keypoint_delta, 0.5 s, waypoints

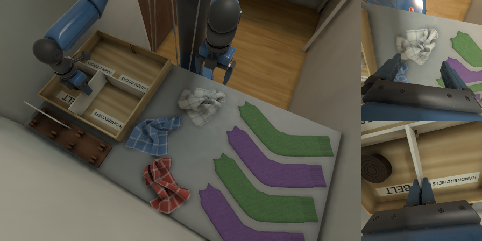R -421 635 399, 0 100 0, 88 0 -47, 9. L 87 526 386, 0 100 0, 87 0 -49, 94. Base. Camera 731, -4 93 37, 100 4 0

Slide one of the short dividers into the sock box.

R500513500507501497492500505 L500500500 B500500500
